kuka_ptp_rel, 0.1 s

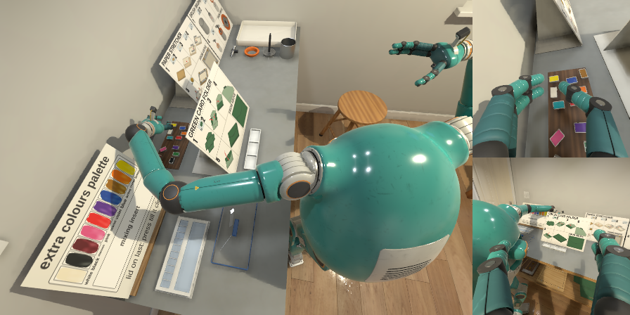R joints 36 56 39 129 139 -77 63, 292 -198 388, 3 99 -11, 99 -2 12, 126, tips 0 -75 146, 12 74 147, -12 74 147. L joints 1 84 20 71 120 -49 24, 510 649 123, 76 -19 -61, -41 -88 -24, 22, tips 0 20 145, 12 -19 146, -12 -19 146. Torso joints 433. Base. Camera -211 409 847, 54 -5 -84, -19 -98 -7

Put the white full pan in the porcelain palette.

L: PTP_REL {A1 6.98, A2 -1.46, A3 -5.28, A4 -4.41, A5 -1.29, A6 -3.03, A7 -3.24}
L: GRIP(22.6)
